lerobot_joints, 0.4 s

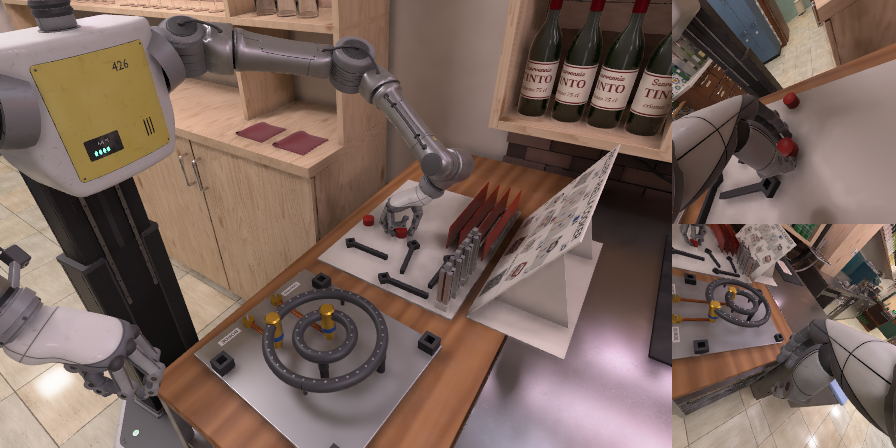R joints 41 97 -63 141 51 -37 43, 487 -322 221, 0 0 -100, 85 53 0, 32, tips 15 27 134, 26 76 135, 7 75 135, -11 43 71. L joints 66 53 -90 68 119 -88 -140, 574 392 26, 0 0 -100, 94 34 0, 28, tips 15 -29 134, 26 -73 136, 7 -73 136, -11 -43 71. Torso joints 864. Base. Camera 895 -445 676, -43 69 -58, 86 50 -5
{"right_j1.pos": 41.1, "right_j2.pos": 97.4, "right_j3.pos": -62.9, "right_j4.pos": 141.1, "right_j5.pos": 50.8, "right_j6.pos": -36.7, "right_j7.pos": 43.1, "right_grip.pos": 31, "right_thumb_x.pos": 14.6, "right_thumb_y.pos": 26.6, "right_thumb_z.pos": 134.2, "right_index_x.pos": 25.6, "right_index_y.pos": 75.6, "right_index_z.pos": 135.3, "right_middle_x.pos": 6.7, "right_middle_y.pos": 74.9, "right_middle_z.pos": 135.5, "right_ring_x.pos": -10.7, "right_ring_y.pos": 43.5, "right_ring_z.pos": 71.4, "left_j1.pos": 66.2, "left_j2.pos": 52.7, "left_j3.pos": -90.0, "left_j4.pos": 67.7, "left_j5.pos": 119.2, "left_j6.pos": -88.1, "left_j7.pos": -139.9, "left_grip.pos": 27, "left_thumb_x.pos": 15.0, "left_thumb_y.pos": -29.2, "left_thumb_z.pos": 134.5, "left_index_x.pos": 25.7, "left_index_y.pos": -72.8, "left_index_z.pos": 135.7, "left_middle_x.pos": 6.9, "left_middle_y.pos": -73.2, "left_middle_z.pos": 135.6, "left_ring_x.pos": -10.8, "left_ring_y.pos": -43.3, "left_ring_z.pos": 71.0, "t1.pos": 864.0, "forward.pos": 0.0, "left.pos": 0.0, "turn_left.pos": 0.0}

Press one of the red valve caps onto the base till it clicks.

{"right_j1.pos": 41.1, "right_j2.pos": 97.4, "right_j3.pos": -62.9, "right_j4.pos": 141.1, "right_j5.pos": 50.8, "right_j6.pos": -36.7, "right_j7.pos": 43.1, "right_grip.pos": 32, "right_thumb_x.pos": 14.5, "right_thumb_y.pos": 26.1, "right_thumb_z.pos": 134.2, "right_index_x.pos": 25.6, "right_index_y.pos": 76.2, "right_index_z.pos": 135.6, "right_middle_x.pos": 6.8, "right_middle_y.pos": 75.6, "right_middle_z.pos": 135.8, "right_ring_x.pos": -11.0, "right_ring_y.pos": 43.7, "right_ring_z.pos": 71.4, "left_j1.pos": 66.2, "left_j2.pos": 52.7, "left_j3.pos": -90.0, "left_j4.pos": 67.7, "left_j5.pos": 119.2, "left_j6.pos": -88.1, "left_j7.pos": -139.9, "left_grip.pos": 10, "left_thumb_x.pos": 16.4, "left_thumb_y.pos": -43.5, "left_thumb_z.pos": 130.3, "left_index_x.pos": 25.0, "left_index_y.pos": -64.9, "left_index_z.pos": 133.5, "left_middle_x.pos": 6.5, "left_middle_y.pos": -66.3, "left_middle_z.pos": 133.0, "left_ring_x.pos": -10.8, "left_ring_y.pos": -43.3, "left_ring_z.pos": 69.0, "t1.pos": 864.0, "forward.pos": -0.1, "left.pos": -0.1, "turn_left.pos": 0.0}
